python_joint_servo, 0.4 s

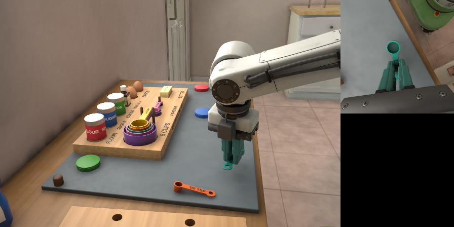R joints -115 73 123 115 -70 -70 -76, 497 209 59, -3 -16 -99, -94 35 -3, 12. Torso joints 527. Base. Camera 502 810 436, 20 -89 -41, -98 -20 -4
arm.servo_j([-2.015, 1.277, 2.139, 2.004, -1.215, -1.227, -1.319])
arm.gripper.move(0.012)
torso.move(0.527)
base.move(0.000, 0.000, 0.000)

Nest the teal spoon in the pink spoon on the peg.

arm.servo_j([-1.851, 1.286, 2.126, 2.043, -1.197, -1.267, -1.199])
arm.gripper.move(0.009)
